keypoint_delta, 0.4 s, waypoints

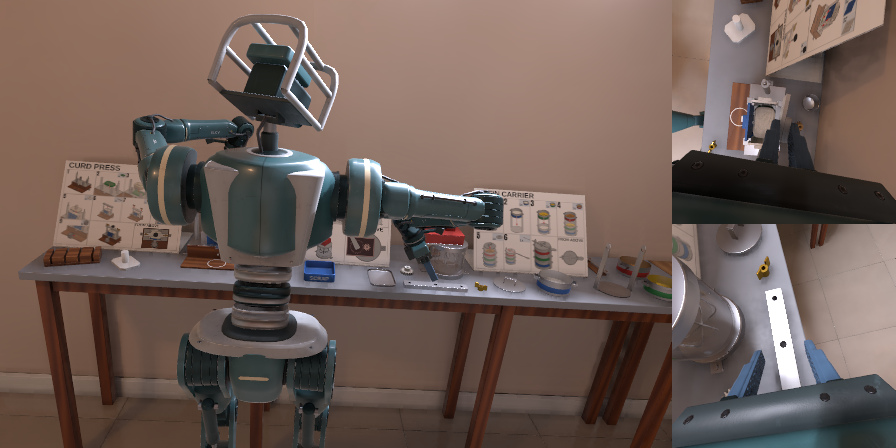R 355 633 1313, 53 85 0, 1 -1 -100, 56. L -356 445 1493, -35 94 4, 9 -1 100, 13. Base. Camera 690, 3 35 94, 100 -8 0

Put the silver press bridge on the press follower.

R501504500500499500501499500 L508566508497501487504501497 B500500500
